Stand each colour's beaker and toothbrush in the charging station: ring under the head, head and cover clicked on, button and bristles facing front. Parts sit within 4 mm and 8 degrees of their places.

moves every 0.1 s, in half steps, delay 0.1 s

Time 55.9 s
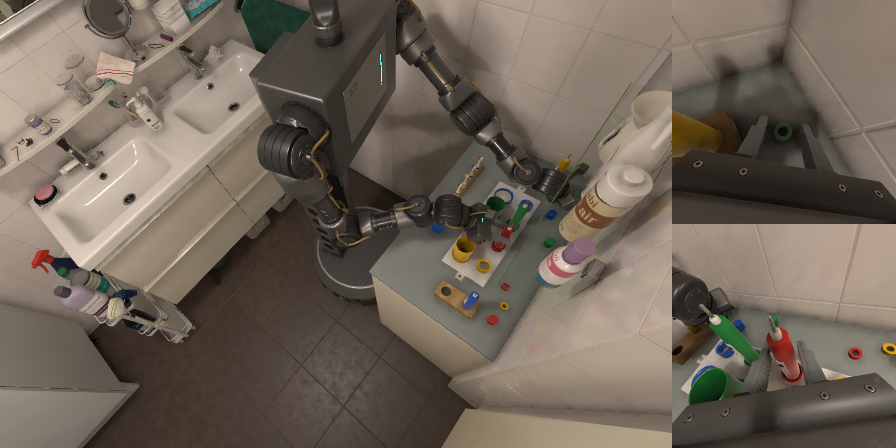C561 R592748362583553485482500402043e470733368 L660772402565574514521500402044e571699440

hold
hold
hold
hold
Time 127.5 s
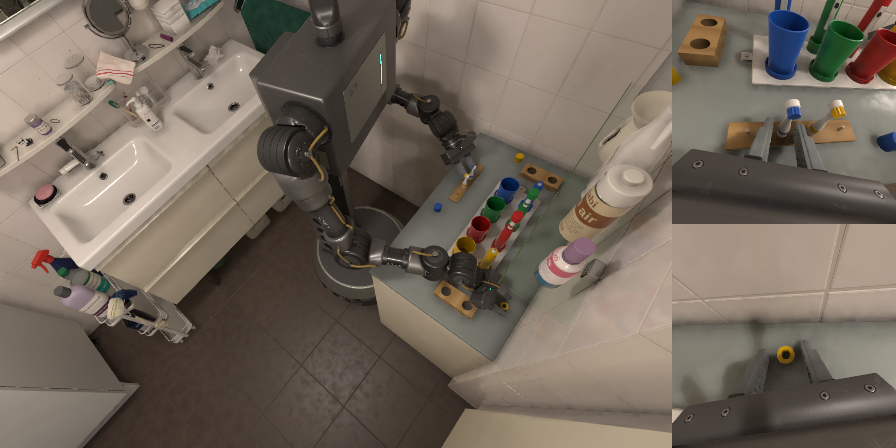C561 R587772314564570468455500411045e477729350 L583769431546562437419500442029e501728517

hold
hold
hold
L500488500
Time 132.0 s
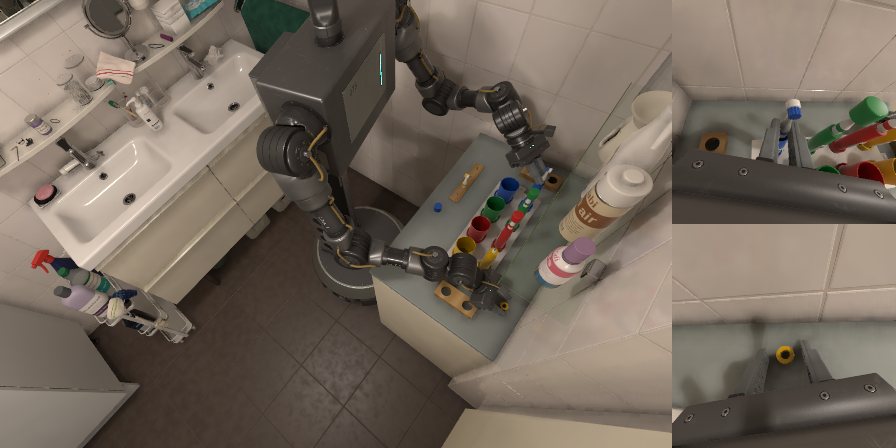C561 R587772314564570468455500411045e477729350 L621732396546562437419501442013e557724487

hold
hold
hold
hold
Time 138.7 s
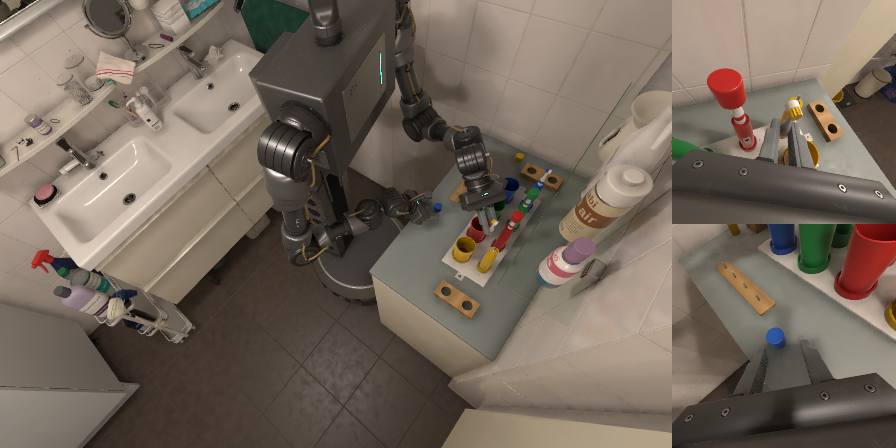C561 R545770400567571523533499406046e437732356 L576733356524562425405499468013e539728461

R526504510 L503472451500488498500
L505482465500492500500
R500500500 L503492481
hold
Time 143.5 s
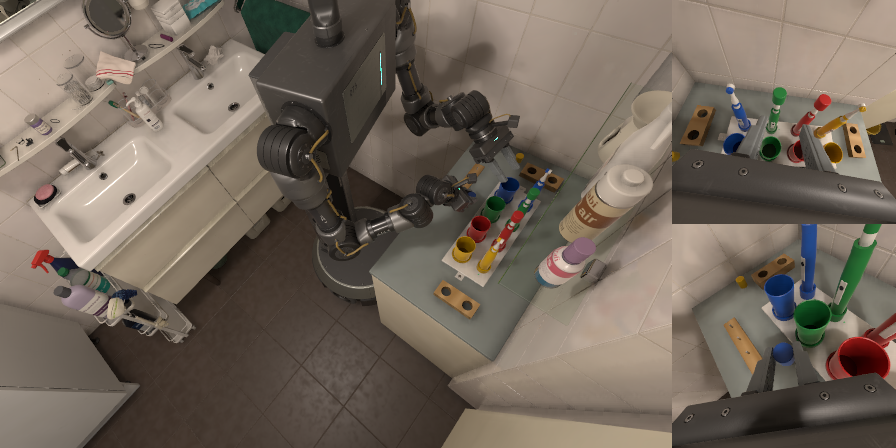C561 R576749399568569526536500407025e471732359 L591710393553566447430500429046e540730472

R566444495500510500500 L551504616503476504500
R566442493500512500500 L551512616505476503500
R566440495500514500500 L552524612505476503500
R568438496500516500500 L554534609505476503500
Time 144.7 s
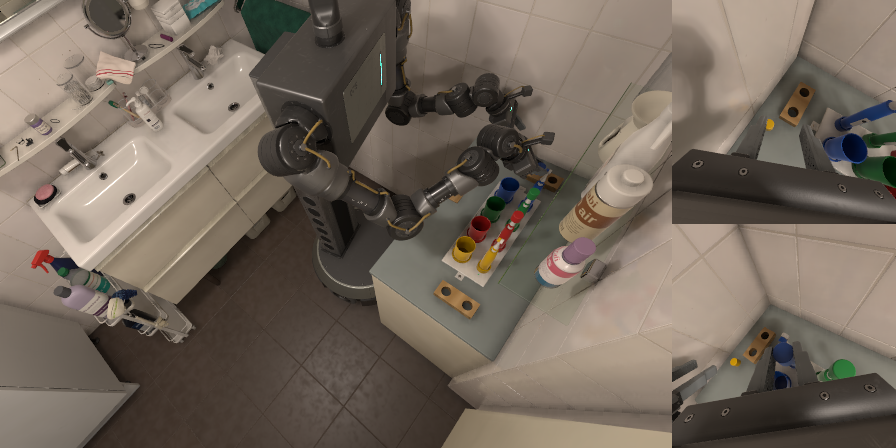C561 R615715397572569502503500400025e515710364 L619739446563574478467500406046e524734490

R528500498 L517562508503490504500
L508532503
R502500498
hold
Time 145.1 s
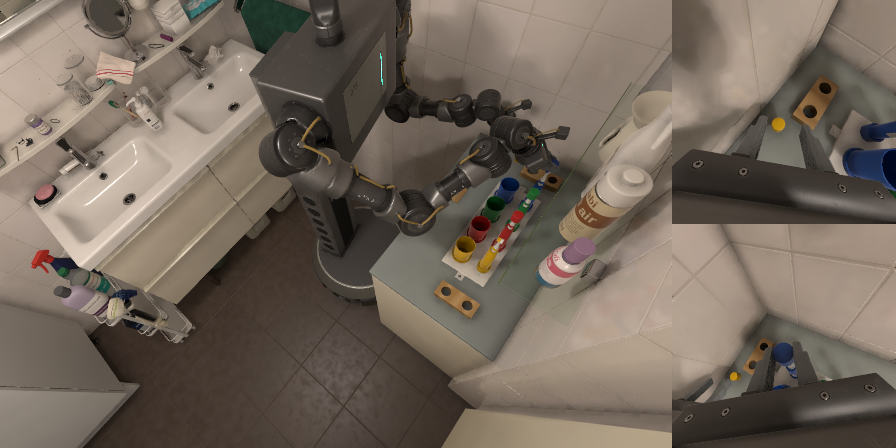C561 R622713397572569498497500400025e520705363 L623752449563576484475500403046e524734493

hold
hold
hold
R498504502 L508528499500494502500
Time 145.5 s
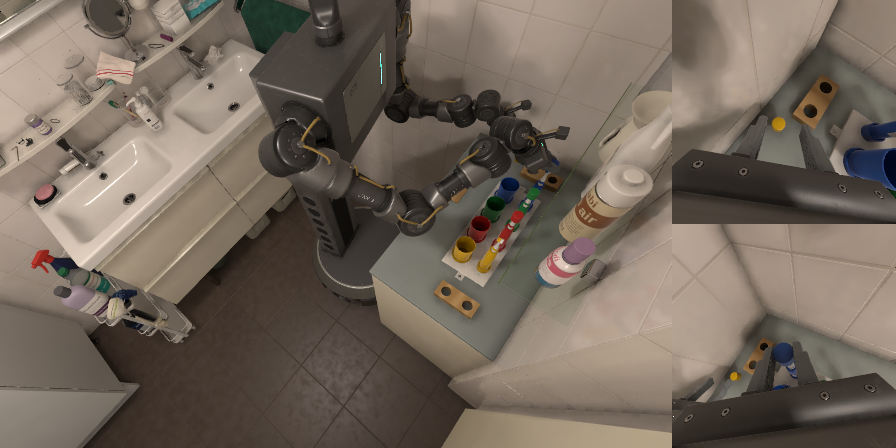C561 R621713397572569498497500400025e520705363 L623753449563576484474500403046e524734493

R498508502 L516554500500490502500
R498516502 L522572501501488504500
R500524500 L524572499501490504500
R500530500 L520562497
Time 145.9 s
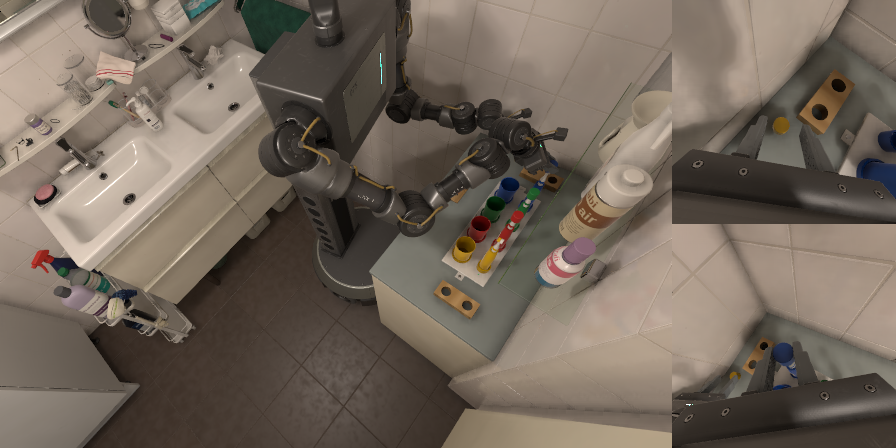C561 R621715397572569498497500400025e520705363 L626763449562577488481500402046e525734492

R500532498 L514548496
R500536500 L508526499
R502538502
R502536500
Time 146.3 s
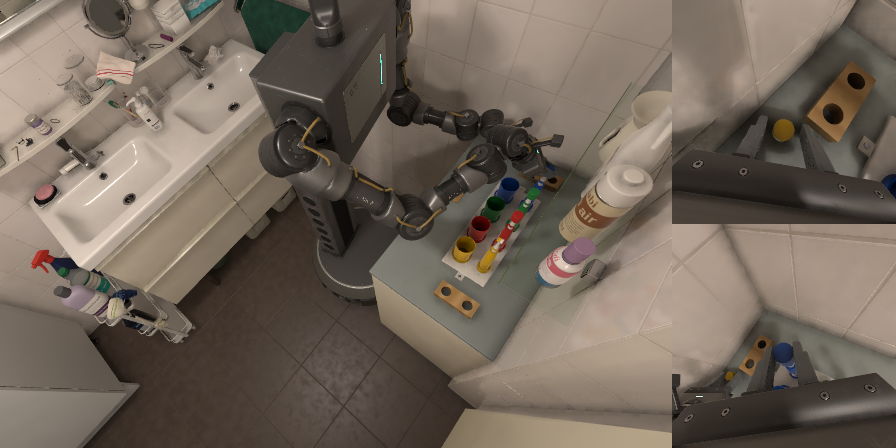C561 R622720397573568498497501400025e518706361 L629771448562578489482500402046e526734489

hold
R501514496
R501492496
R502488498
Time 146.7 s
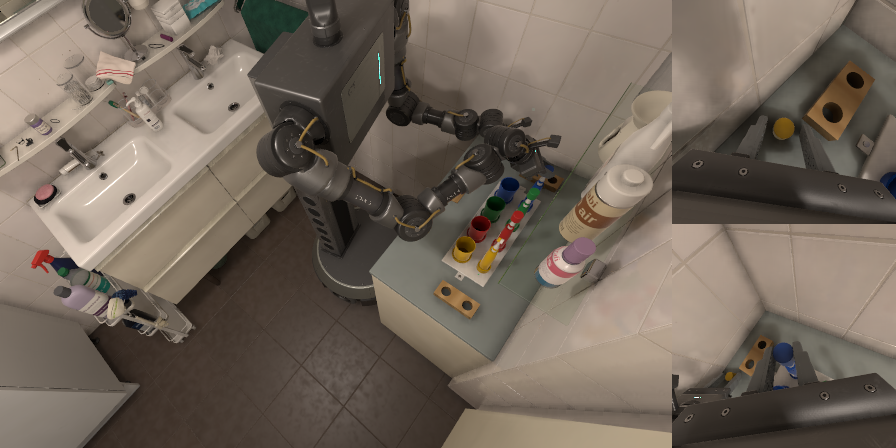C561 R621720397573568498497500400025e518706360 L629771448562577489482500402046e526734489

R500486500
hold
hold
hold
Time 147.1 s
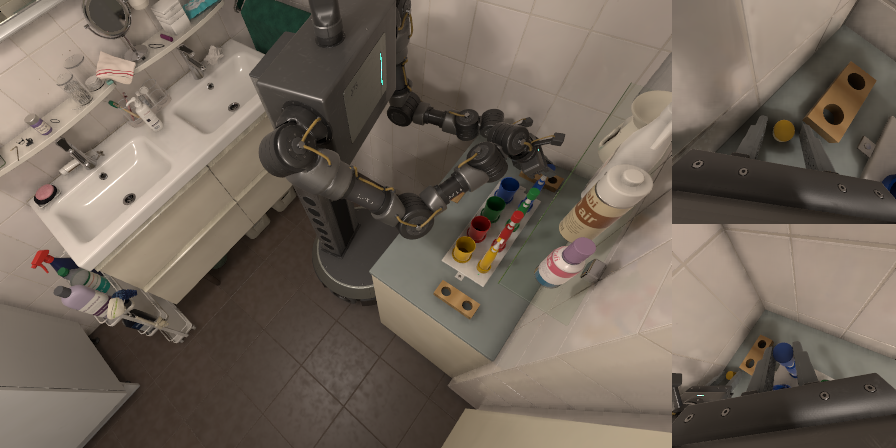C561 R621719397572569498497500400025e519706361 L629771448562578489482500402046e526734489

hold
hold
L500500500
L500500500
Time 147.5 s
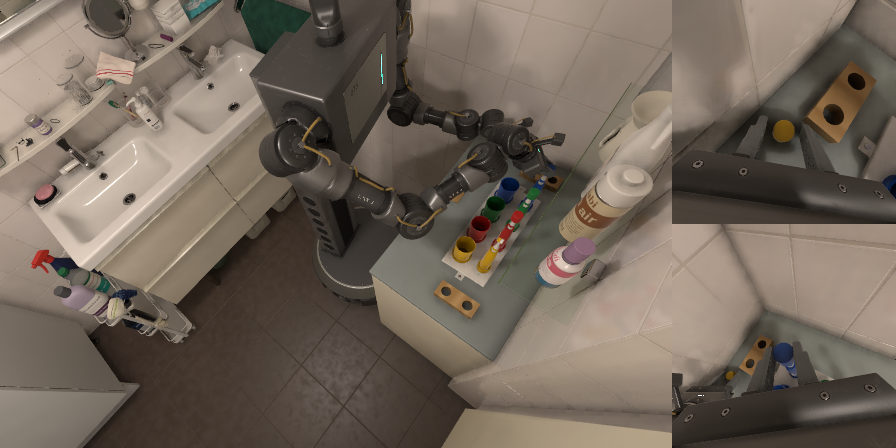C561 R621719397572569498497500400025e519706361 L629771448562578489482500402046e526734489

hold
hold
R500506500
R500510502
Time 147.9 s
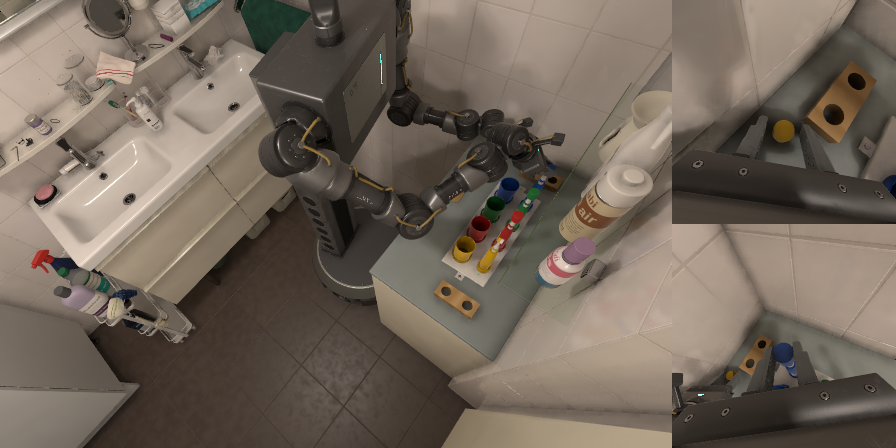C561 R621719397572569498497500400025e519706361 L629771448562578489482500402046e526734488

R498510500
hold
hold
R500500500500500500517 L500500500500500500469
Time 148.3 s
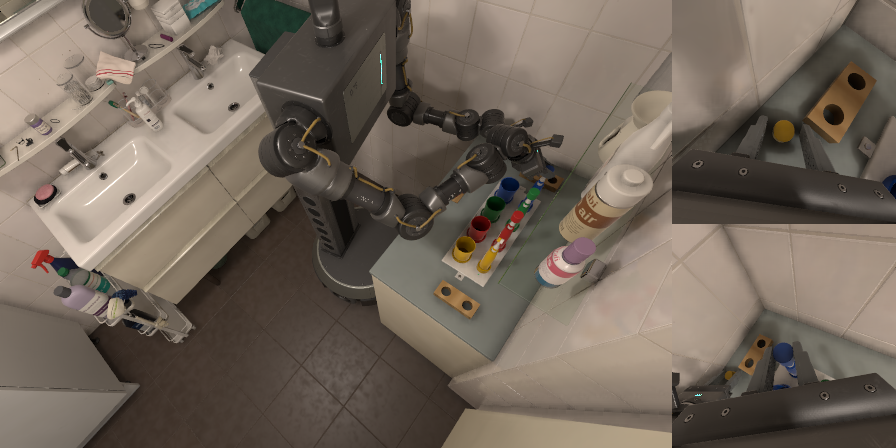C561 R621720397572569498497500400025e518706361 L629771448562578489482500402046e526734488

hold
hold
hold
hold
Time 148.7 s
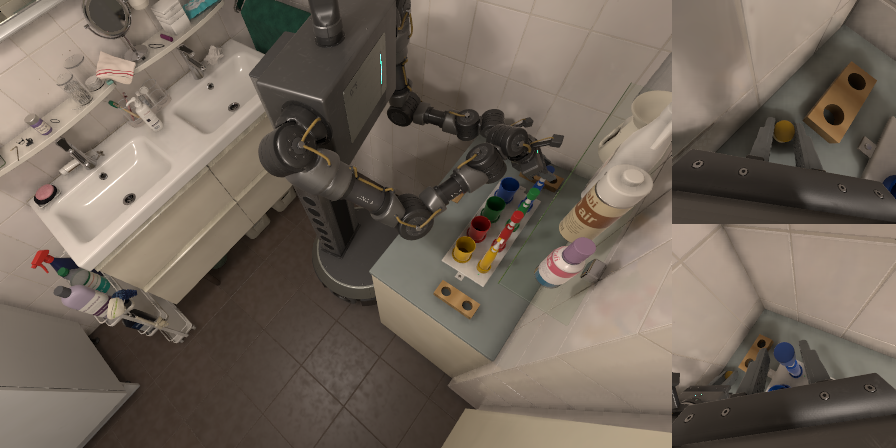C561 R621720397572569498497500400042e518706361 L629771448562578489482500402026e526734488

hold
R496498501 L498496498
R476488501 L495478495500506500500
R451478499 L488456486500512500500
R423474487500498498500 L471440466500522500500
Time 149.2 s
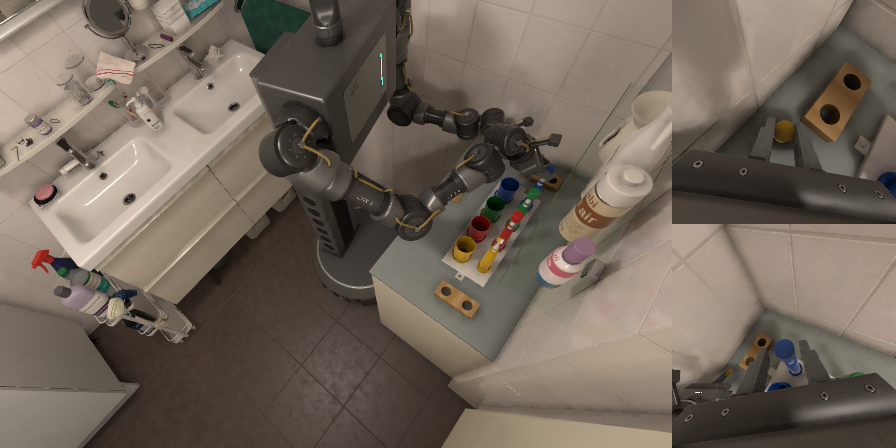C561 R619719397572569498497500400042e518707361 L629769448562578487480500402025e526734489

R405474471500496498500 L453434442500528500500
R393482457 L441436426500532500500
R389490447 L437440416500532500500
R390500441500504500500 L437444412500532500500
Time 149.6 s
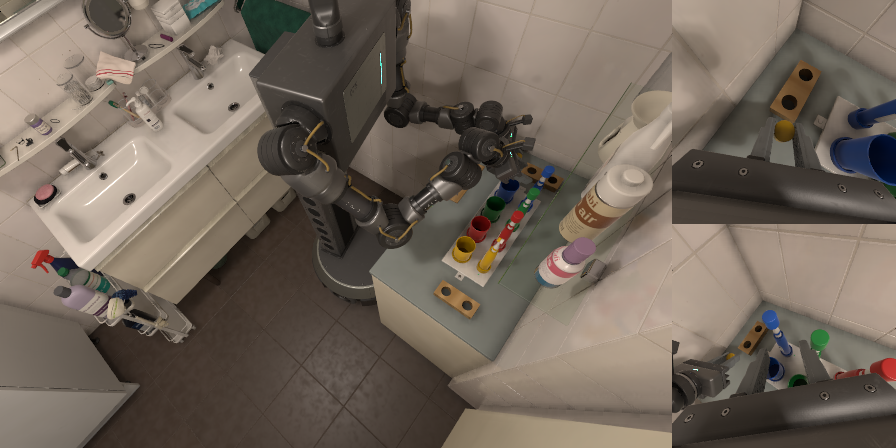C561 R600715392573568500499500400042e505717360 L619756436558578476461500408025e523734488

R392506437500508502500e404552518 L438446408500530500500
R393512433500510502500e403544514 L438448406500528500500
R393518431501514504500e402538504 L440450404498526500500
R395524428499518504500e404530479 L442450403498524500500
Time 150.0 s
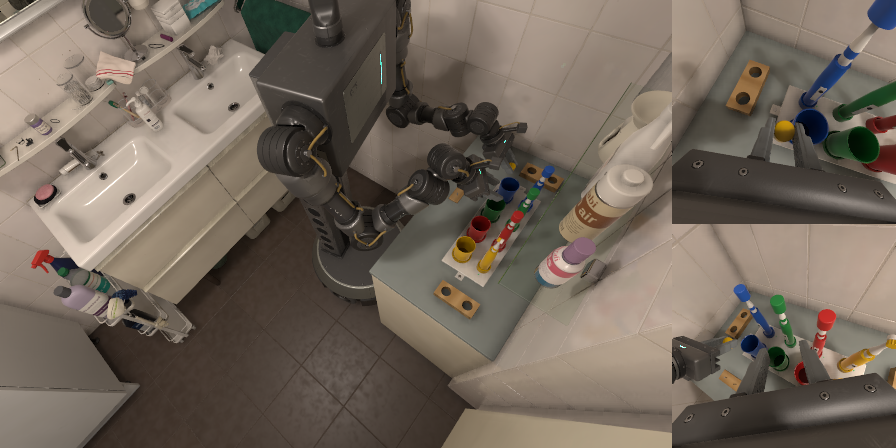C561 R579716379572569496494501400042e486727363 L607746418553577465444501417025e525734487

R398530426499520506500e406522465 L443452401500522502500
R400538423501524506500e402514453 L446452403500518502500
R404542425501528508500e403508447 L448452402500518502500
R408546424501530508500e407500443 L450452402498516500500
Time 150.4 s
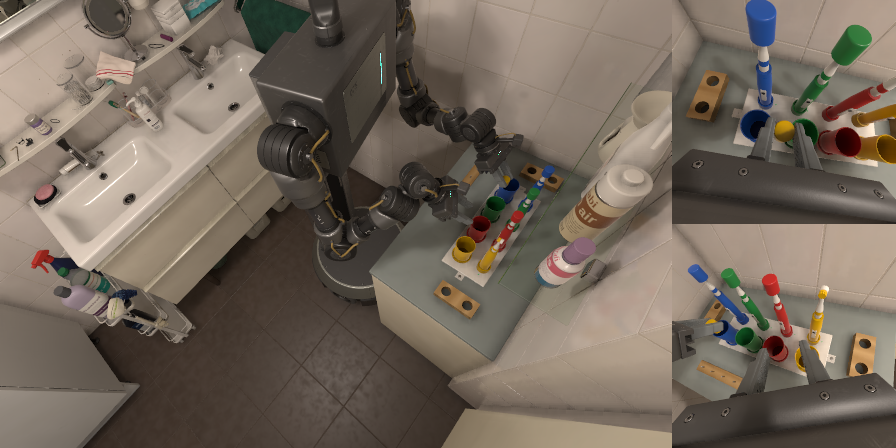C561 R559722365569571486480501402042e467732358 L596736399547578458433500426025e537731483

R415550427501532508500e413494444 L449450398498514500500
R428550436503530508500 L451452400500510500500
R442548446503528506500 L455452399500508500500
R462542459503522506500 L459454399500508500500
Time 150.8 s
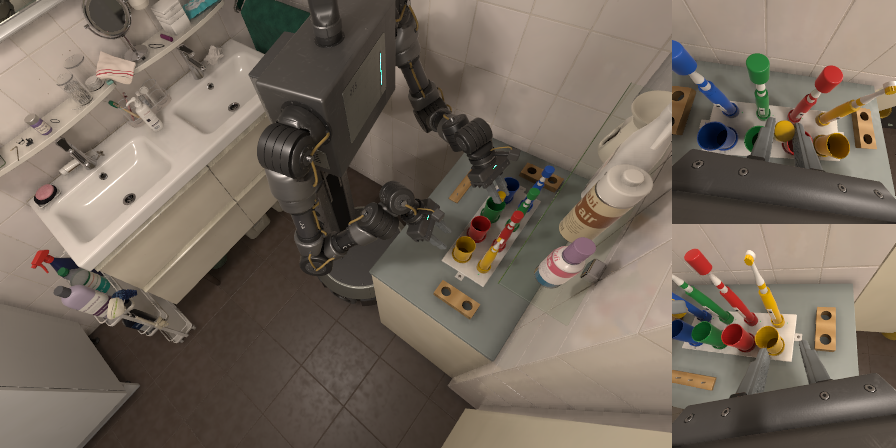C561 R542731352561575474460501408042e450731347 L586727380544578454427501431025e548727471

R477534469501518504500 L461454399
R490520483501510504500 L465454400
L472458403
R500502502 L480464414
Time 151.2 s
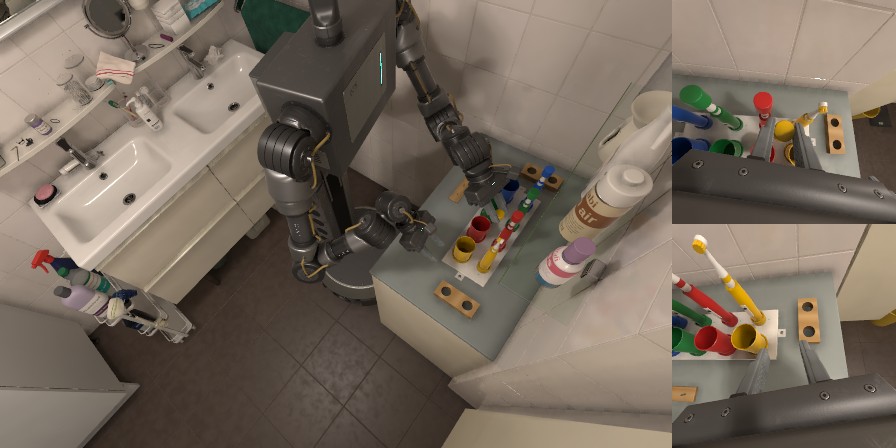C561 R538737346556576468451500413042e445730342 L579718360543578453425501433025e554719453

L487472427
L498484444498500500500
L506496459
L507500479
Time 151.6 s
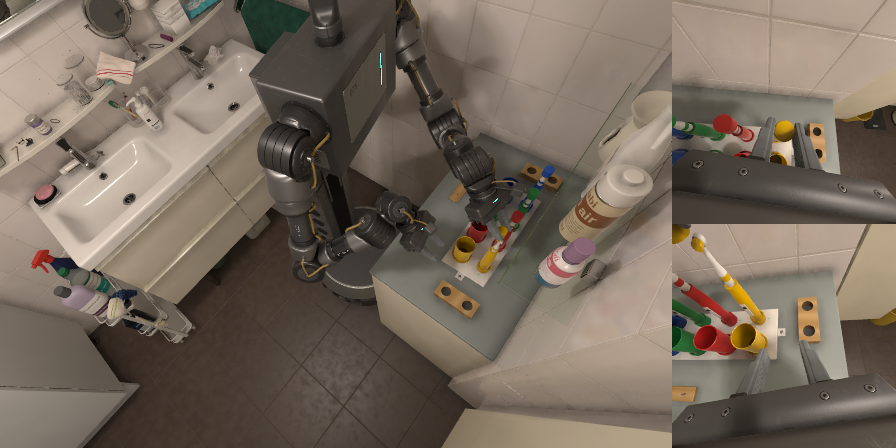C561 R538737346556577468451500413042e445730342 L577713346542577453425500433025e554711439

hold
hold
L500500502
hold
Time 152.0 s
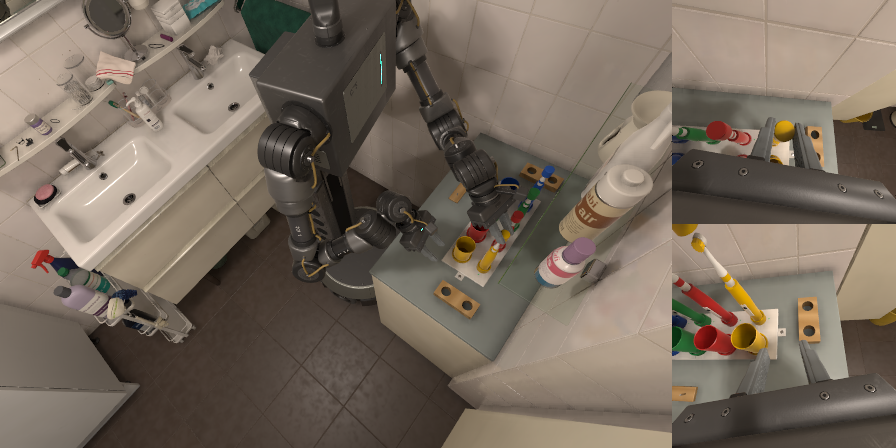C561 R538737346556577468451500413042e445730342 L578713344542577453425500433025e554710437

L500502500
L498506500
L498514502
L498522502
L500526502
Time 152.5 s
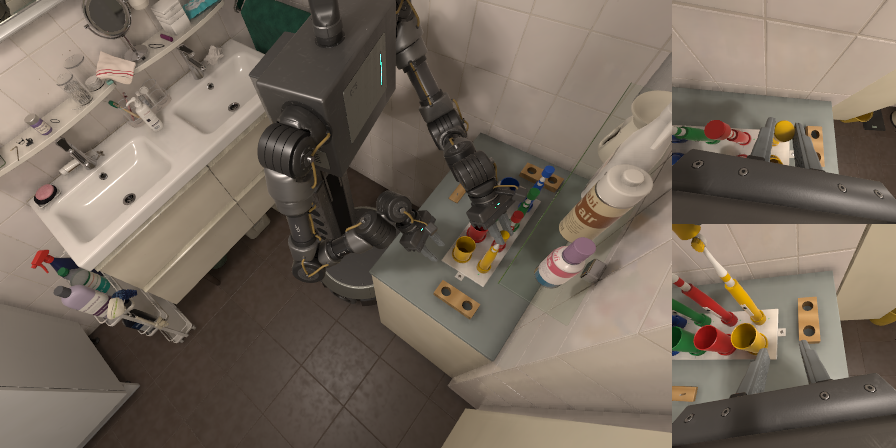C561 R538737346556577469451500413042e445730342 L578715344542577453425500433025e554711437

L500530500
L502534500
L504538497
L504534497
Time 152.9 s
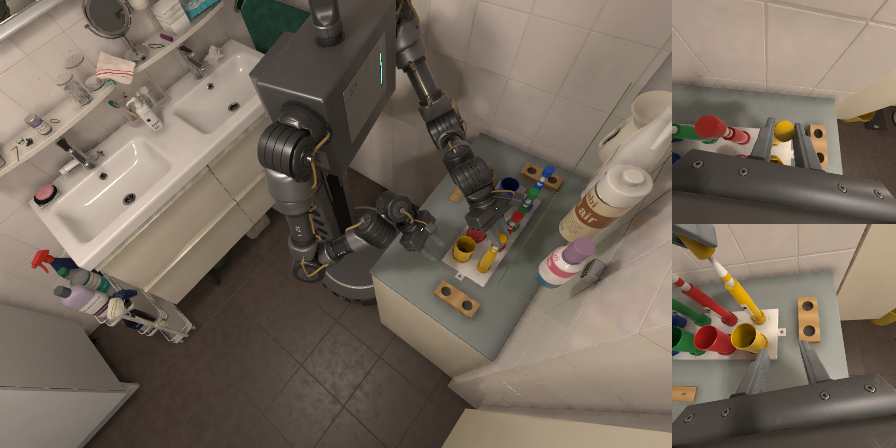C561 R538737346556577469451500413042e445730342 L578721344542577453425500433025e553712440

L502538500502498502500
L504526499
L506502501
L504490501
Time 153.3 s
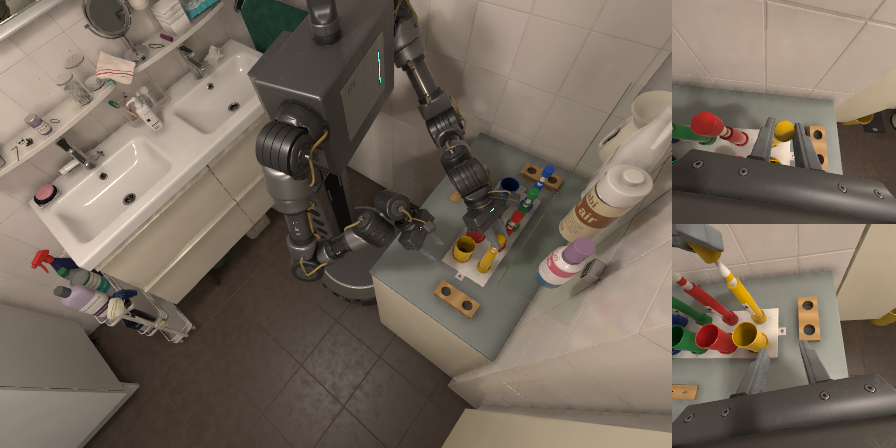C561 R538737347556576468451500413042e445729342 L577721344544575451426500433025e554712441

L502488500
hold
L496492503
hold
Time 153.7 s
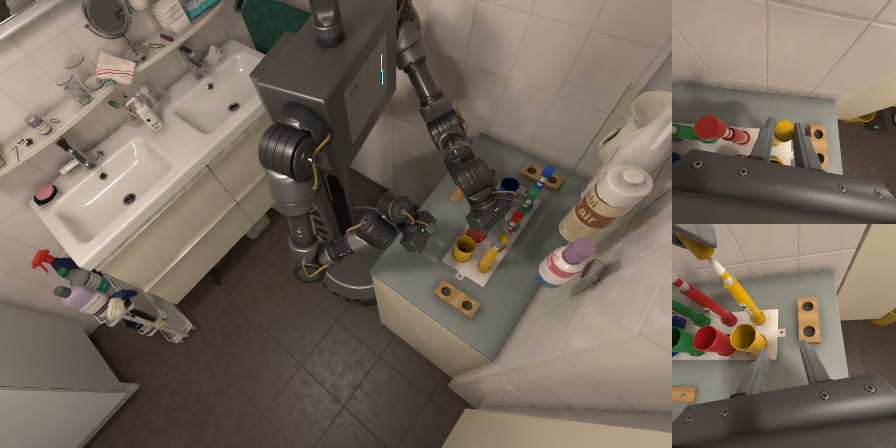C561 R539737346556577469451500413042e445730342 L578720344542578453426500433025e553712439

hold
hold
hold
L498496500
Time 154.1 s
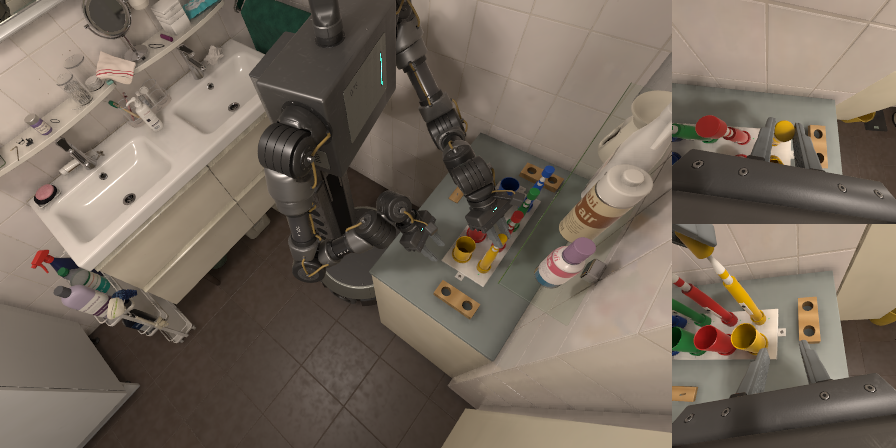C561 R538737346556577469451500413042e445730342 L578719344542578453426500433025e554712439

hold
L500498500
hold
hold
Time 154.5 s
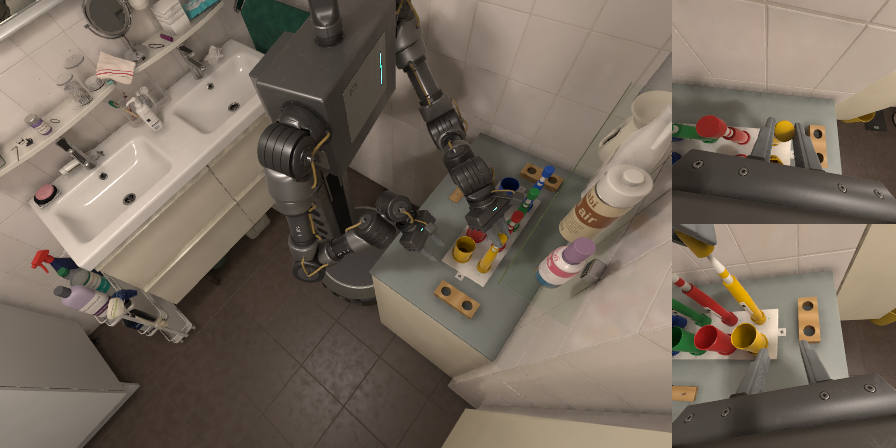C561 R538737346556577469451500413042e445730342 L578719344543577453426500433025e554712439

hold
L500506500
L500510500500500500517
L500510502
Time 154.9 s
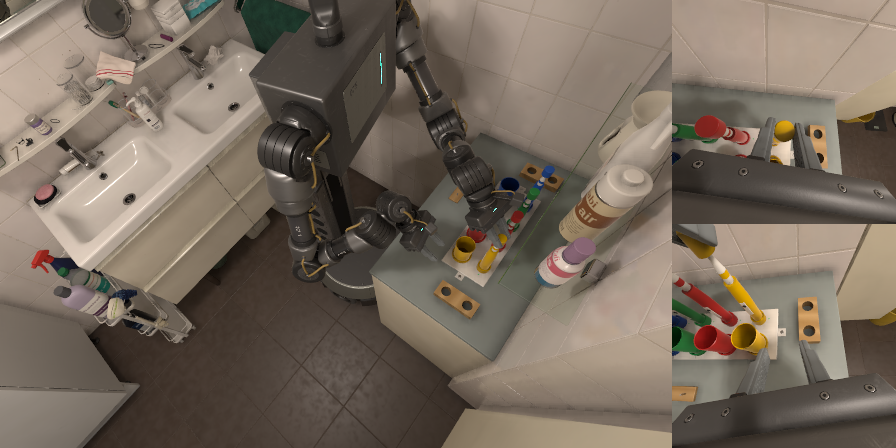C561 R538737346556577469451500413042e445730342 L578720344543577453426500433025e554712439

hold
hold
L498498502
L488484512500502500500
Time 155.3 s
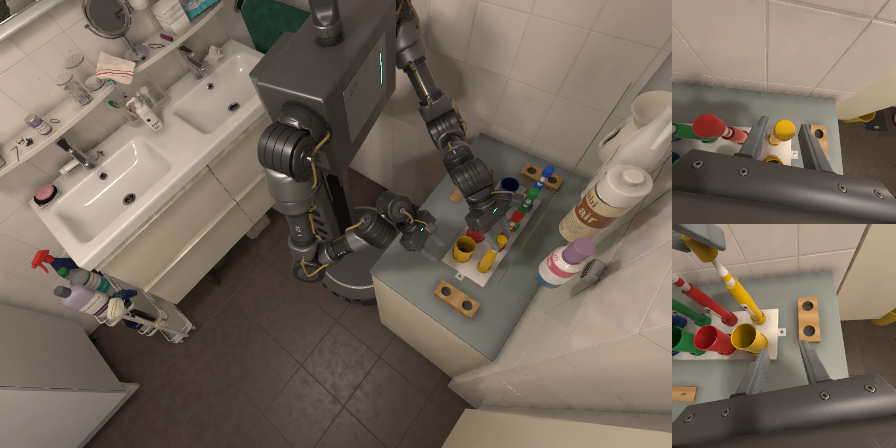C561 R538737346556577469451500413042e445730342 L578721344543577453426500433042e553712440

L480472527498504498500
L477476548491512493500
L479492564484520486500
L481502567479526483500
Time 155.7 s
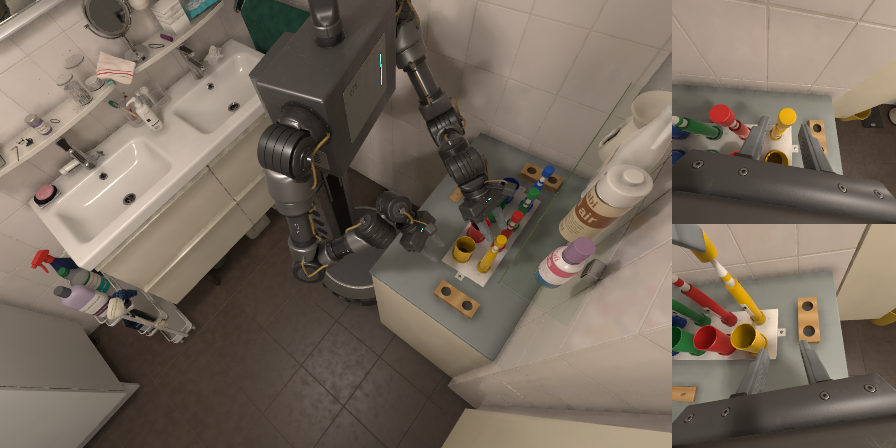C561 R538737346556577469451500413042e445730342 L574717350542574448422500437042e554714444

L483504561477528483500
L484508545478526487500
L486510528480522489500
L490508514
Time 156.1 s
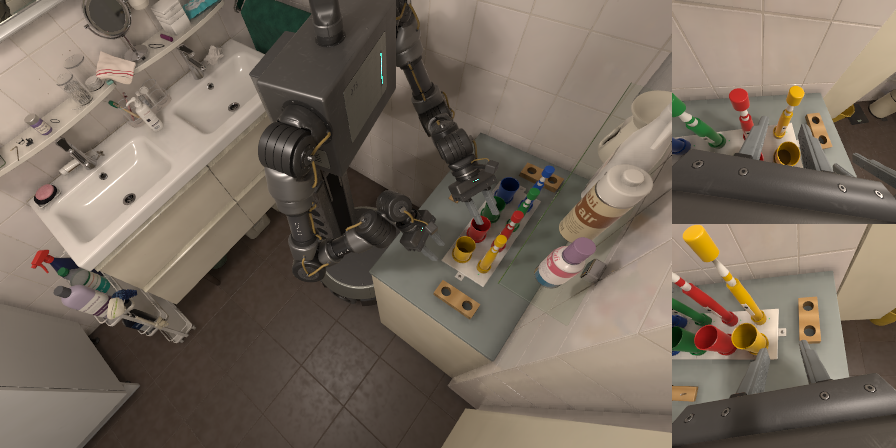C561 R539737347556577469451500413042e445730342 L571718361538561431412500452042e550724463

L497504505495504497500
hold
hold
R500500500
